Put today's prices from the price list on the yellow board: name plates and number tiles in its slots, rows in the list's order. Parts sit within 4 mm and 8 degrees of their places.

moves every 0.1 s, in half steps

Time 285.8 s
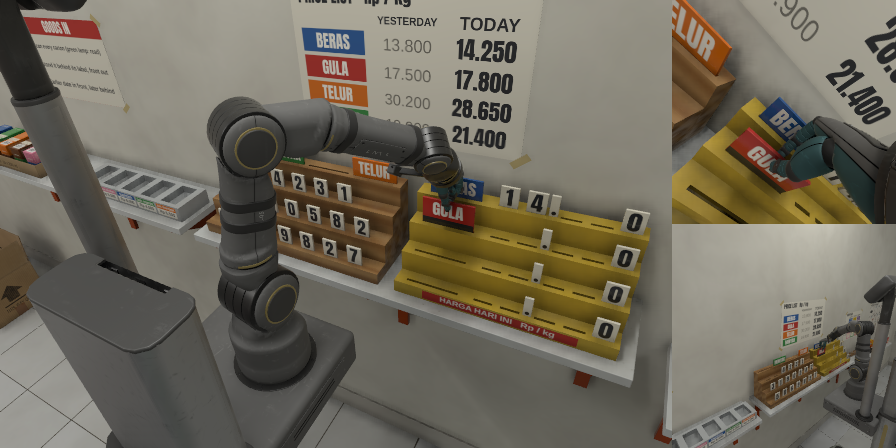C535 R543639454504600506558493581000t513533604i514548605m505537560e463567395

R502510500
hold
hold
hold
R500506500
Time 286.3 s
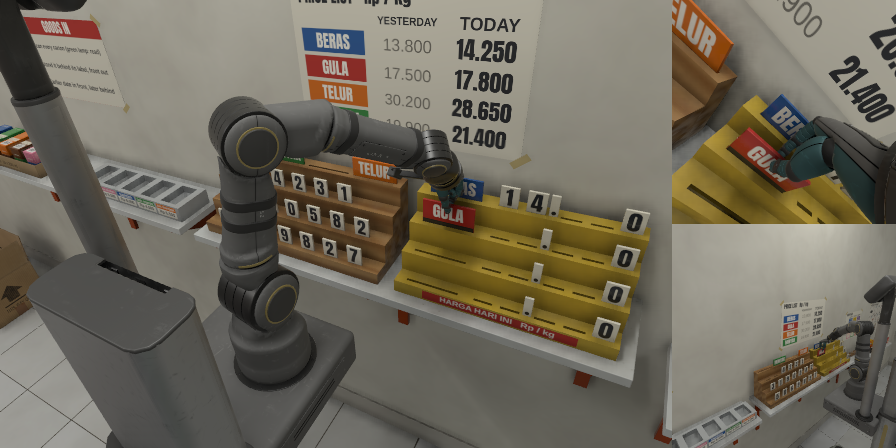C535 R543640454504600506558493581000t513533604i514548605m505537560e463567396

R500512500
R500514500
R502510502
R502506502
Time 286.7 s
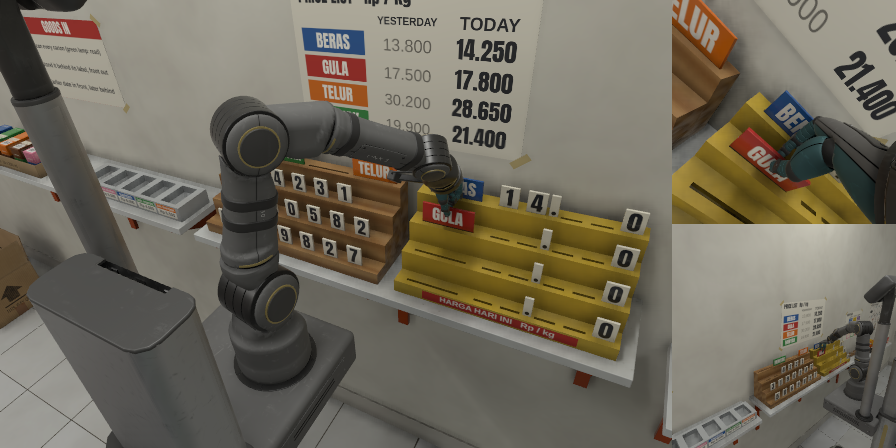C535 R543642453504600506558493581000t513533604i514548605m505537560e464567396

hold
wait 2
R500498500t500501500i500499500
Rt500499500i500501500
Rt500498500i500501500
